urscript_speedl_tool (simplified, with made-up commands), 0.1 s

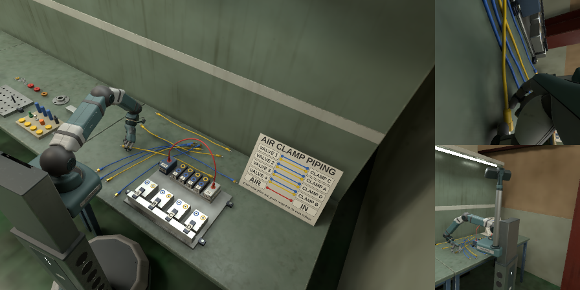R -432 1156 1119, -49 85 -20, 38 0 -93, 16, tips 17 25 106, 17 69 107, 7 44 74. Base. Camera 1156, 6 70 72, 100 -9 0

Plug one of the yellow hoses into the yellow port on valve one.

speedl(in_tool([0.000, 0.000, 0.000, 0.00, 0.00, 0.00]), a=5)
rq_move(223)
set_thumb([0.007, 0.052, -0.001])
set_index([-0.002, -0.049, -0.005])
set_middle([0.000, 0.000, 0.000])
set_base([0.000, 0.000, 0.00])
